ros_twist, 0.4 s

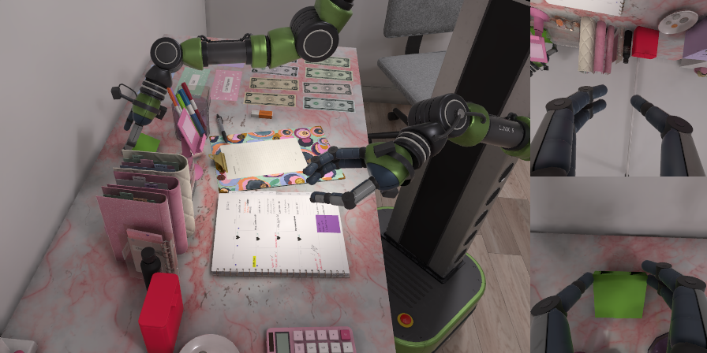R 637 -520 47, 35 -35 -87, -62 -78 7, 68, tips 0 -43 145, 12 40 147, -12 45 147. L 552 29 254, 77 -54 -34, 58 82 0, 33, tips 0 26 145, 12 -24 147, -12 -24 147. Camera 975 368 773, -49 -54 -69, -76 65 4

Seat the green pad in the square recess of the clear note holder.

right_twist: {linear: {x: -0.029, y: 0.014, z: 0.162}, angular: {x: 0.02, y: -0.01, z: -0.04}}
right_gripper: {position: 0.054}
right_thumb: {thumb_x: 0.000, thumb_y: 0.000, thumb_z: 0.000}
right_index: {index_x: 0.000, index_y: 0.000, index_z: 0.000}
right_middle: {middle_x: 0.000, middle_y: 0.000, middle_z: 0.000}
left_twist: {linear: {x: 0.000, y: 0.000, z: 0.000}, angular: {x: 0.00, y: 0.00, z: 0.00}}
left_gripper: {position: 0.033}
left_thumb: {thumb_x: 0.000, thumb_y: 0.000, thumb_z: 0.000}
left_index: {index_x: 0.000, index_y: 0.000, index_z: 0.000}
left_middle: {middle_x: 0.000, middle_y: 0.000, middle_z: 0.000}
